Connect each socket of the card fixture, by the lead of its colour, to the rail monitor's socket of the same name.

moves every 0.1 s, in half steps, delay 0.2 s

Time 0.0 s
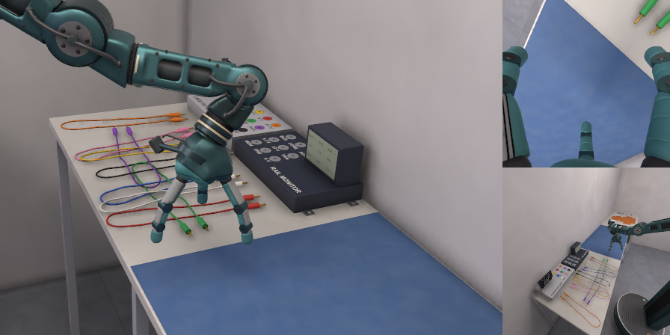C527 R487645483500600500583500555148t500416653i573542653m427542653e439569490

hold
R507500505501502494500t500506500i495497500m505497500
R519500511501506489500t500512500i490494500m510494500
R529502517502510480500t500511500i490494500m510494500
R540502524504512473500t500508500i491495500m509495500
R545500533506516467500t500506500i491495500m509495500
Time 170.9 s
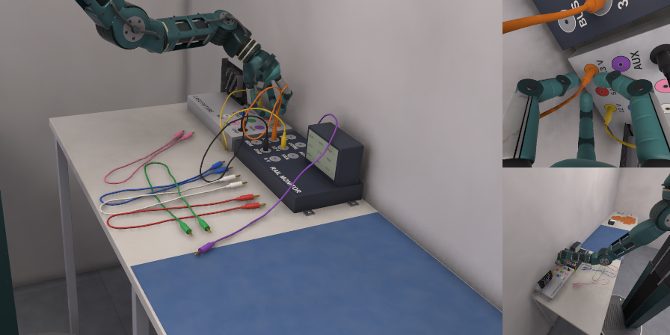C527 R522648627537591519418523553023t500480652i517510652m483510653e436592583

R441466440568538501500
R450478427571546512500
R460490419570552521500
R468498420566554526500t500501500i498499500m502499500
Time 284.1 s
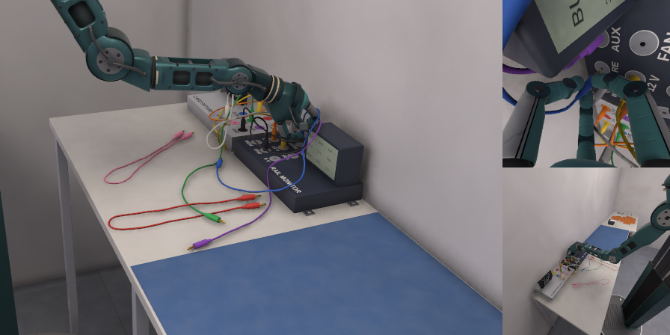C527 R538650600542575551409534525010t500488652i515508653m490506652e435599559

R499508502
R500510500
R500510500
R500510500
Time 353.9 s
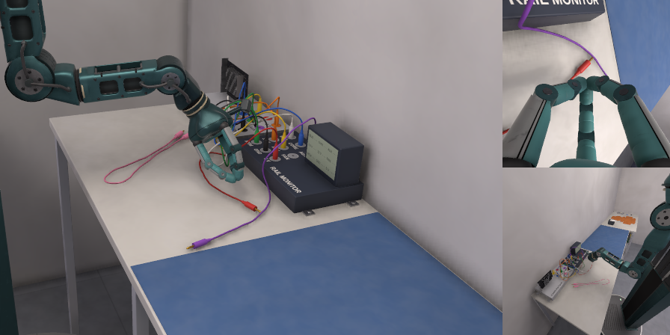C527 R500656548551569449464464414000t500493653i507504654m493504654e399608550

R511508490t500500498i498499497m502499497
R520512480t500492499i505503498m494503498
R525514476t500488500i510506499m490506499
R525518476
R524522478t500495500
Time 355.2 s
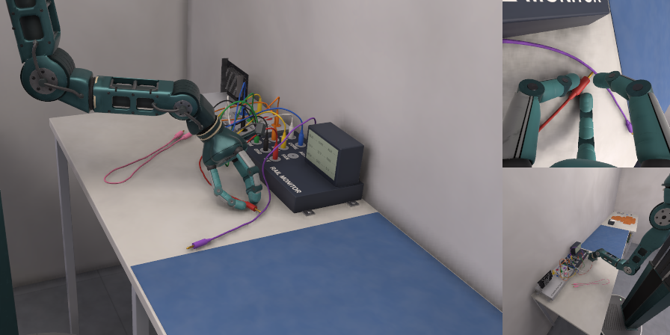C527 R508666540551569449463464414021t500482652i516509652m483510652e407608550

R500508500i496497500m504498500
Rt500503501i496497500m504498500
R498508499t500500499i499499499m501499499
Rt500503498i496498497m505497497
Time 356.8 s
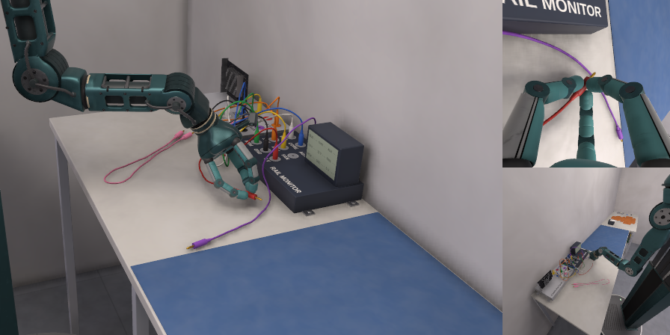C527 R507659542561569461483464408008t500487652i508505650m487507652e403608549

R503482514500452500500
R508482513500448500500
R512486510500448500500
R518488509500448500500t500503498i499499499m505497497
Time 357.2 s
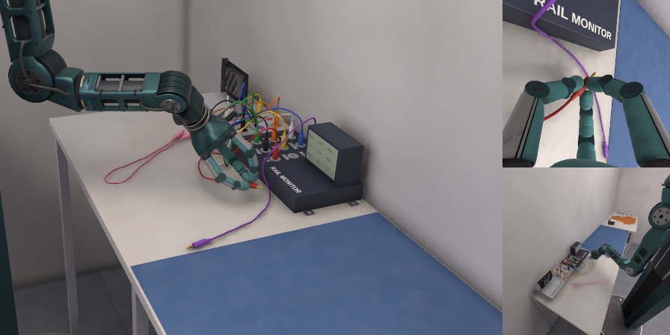C527 R507656546570569481510464407008t500487652i508505650m487507652e403608549

R520488510499450502500t500504498i498499499m506496497
R523490512499454502500i497498498m507496496
R526494512500460500500t500505498m507496496
R532498513500466500500t500504499i499500500m506496497
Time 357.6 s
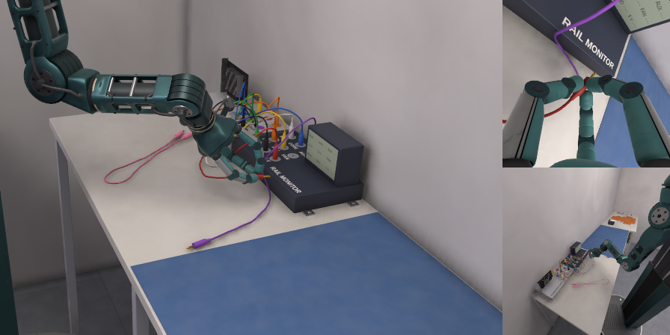C527 R511653549571569511548464420007t500487651i507504649m488507652e416606545

R535502516499472502500t500502500i503502502m503498499
R532508516499478502500t500502499m502498499
R526514512500486500500
R515516507500494500500
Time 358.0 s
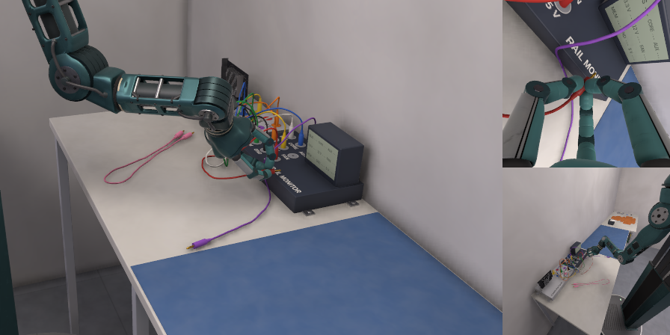C527 R517653552567569527564464432006t500487652i506504649m488507652e426603542

R505516503500498500500
R497512501500498496500
R498508499503498492500t500502499m502498499
R498506499504500493500t500501500m501500500
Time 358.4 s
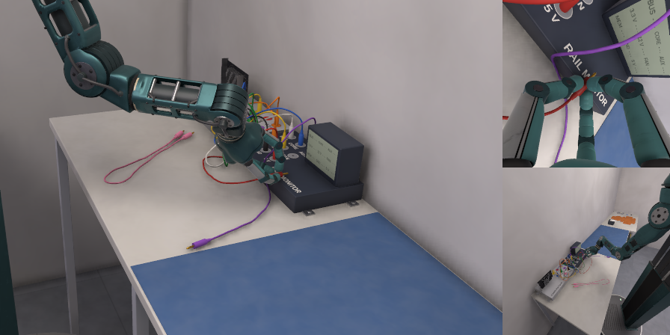C527 R521656554565569531569464437008t500487652i509505650m487507652e432601541

R498508499504500493500t500499500m499500500
R498508499503500492500t500498500i502501500m499501500
R498510499503500492500t500498500m498501500
R498510499
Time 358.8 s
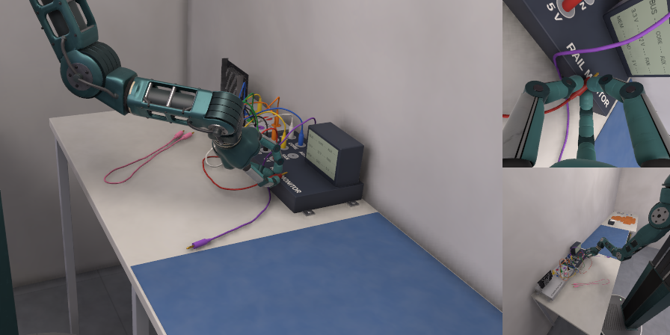C527 R520657554568565534567462437009t500487652i509505650m487508652e430602541

R498506499501500498500t500499500
R497504501m501500500
hold
hold
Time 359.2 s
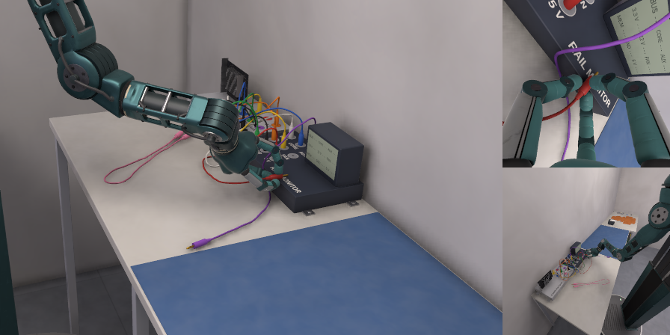C527 R520658554571562535566460436014t500485652i512507651m485509652e429602541

hold
Ri501501500
Rt500504500i502501501m504498500
hold
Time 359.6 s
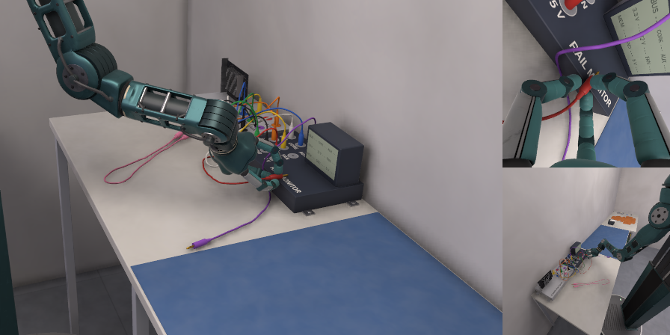C527 R520658554571561535566460436015t500484652i513507651m486508652e429602541

Rt500504500i501501501m504498500
Rt500501500i499499500m502499499
Rt500506497i491495496m509495495
Rt500511494i485491491m515491490
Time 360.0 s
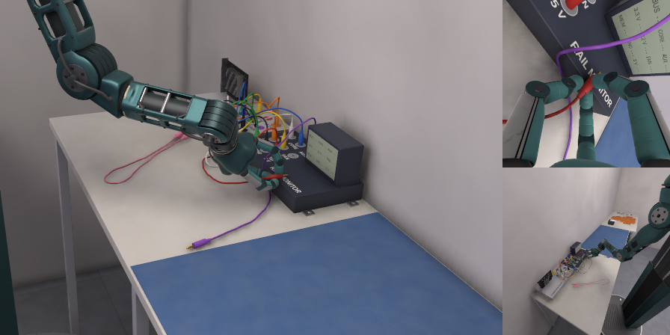C527 R520659554571562535566460436012t500487653i515509652m488507653e428602541

Rt500509495i487492493m513493492
R500500500t500510494i486492492m514492491
R500500500t500511494i485491491m516491490
R500498500t500512493i484491490m517490489
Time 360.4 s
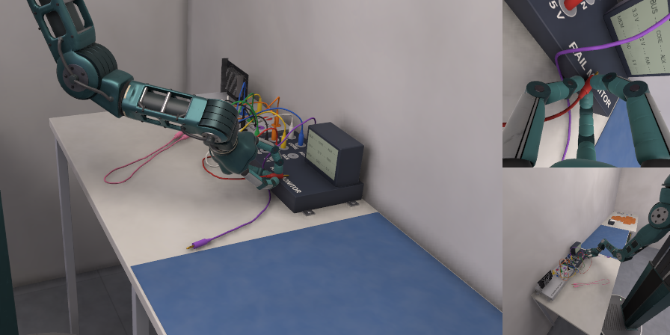C527 R520658554571561535566460436009t500488651i513507651m490506652e429602541

R500494500
R498488499t500510495i488493493m515492491
R499474502t500508497i492495496m512493493
R499460502
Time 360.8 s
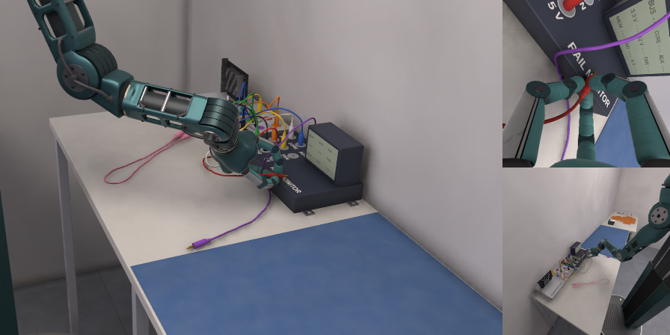C527 R520657554571562535566460436007t500489651i511506650m490506652e428602541

R497440505499498494500t500508496
R496422507494496487500i491495495
R487412520483488467500t500509494i490494494m513492492
R475412539470474447500t500511494i489493493m515491491
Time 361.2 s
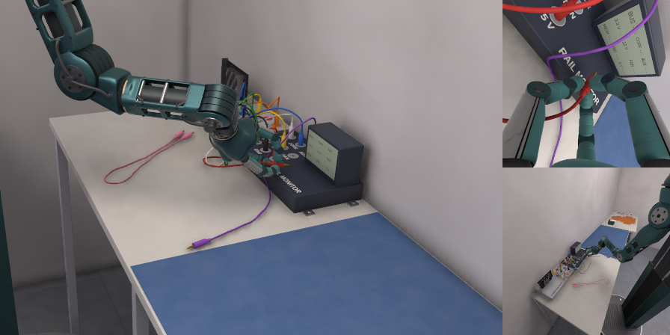C527 R519647554572560534565458437008t500488652i511507651m490506652e425604542

R462426559460462436500t500512493i487492492m516490489
R455444573455454437500i486492492m517490489
R454458578452450442500
R457468577449446446500m517490489
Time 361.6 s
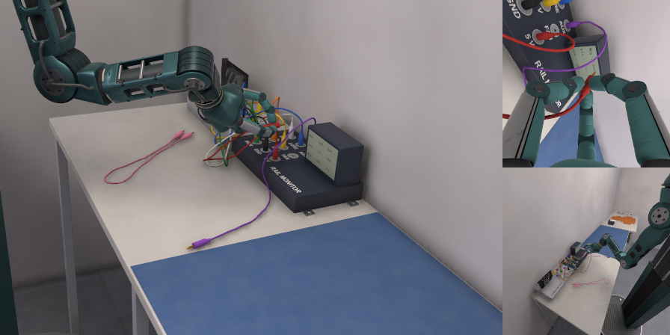C527 R514629564583539540553423464007t500489651i511506650m490506652e410608548

R462476573449444450500t500508496i492495496m512493493
R468480572448444452500t500509495i490494494m513491491
R478484571448444452500t500511494i488493493m515490490
R486488572447444454500t500508496i492495495m512492493
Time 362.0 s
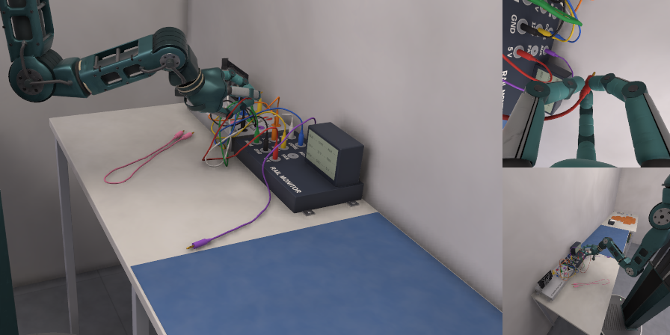C527 R505623579577527558527404508007t500489651i511506651m490506652e402608550

R498492573446444455500i490494495
R507496574445444457500t500510495i489493493m514492491
R515500572443444456500t500512494i487492492m516491490
R521502571442446457500t500513493i485491490m518490488
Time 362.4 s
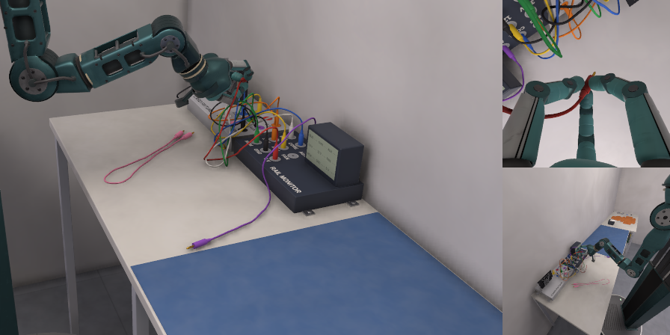C527 R502620595558530575481414548008t500488651i511506651m490506652e403608550

R524502573442448457500
R525500576442448457500
R527500580439448458500
R530500582436448459500
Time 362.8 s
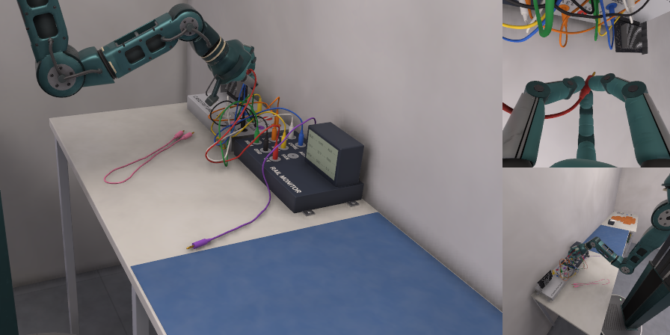C527 R505621611539548579436452561007t500489651i511506650m490506652e413607555

R540502585434450462500
R552508586432452468500
R548536569435458479500
R534578543442468491500
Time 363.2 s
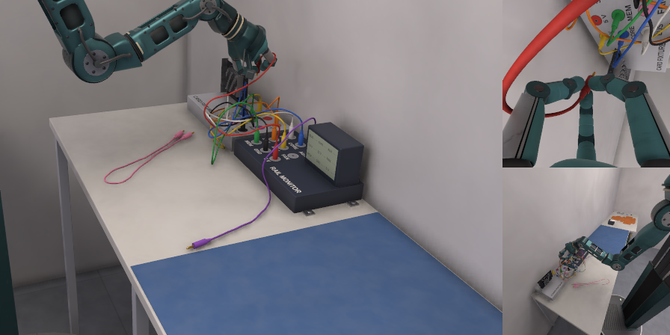C527 R514622631528576559407507536007t500489651i511506650m490506652e430599572

R517598518460482500500
R503594502483492501500
R498576496
R498556496
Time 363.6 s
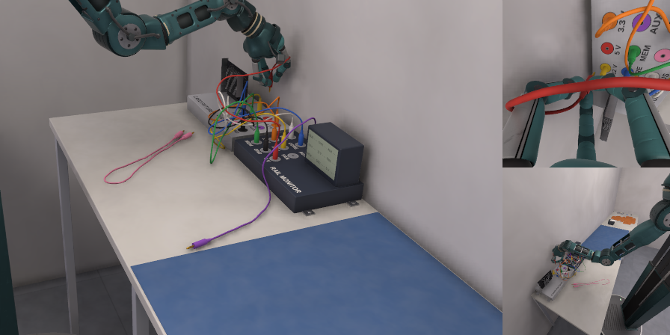C527 R520638639523591533403521510007t500489651i511506650m490506652e437592581

R499532497
R500514500t500508496i491495495m512493493
hold
hold
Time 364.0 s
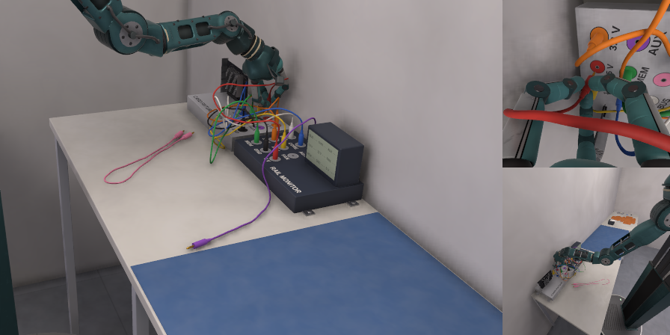C527 R520649638523591534403521510007t500489651i511506650m490506652e437592580

hold
R498500499497500501500
R499502502486496496500t500509495i490494494m513492492
R500504504477494492500
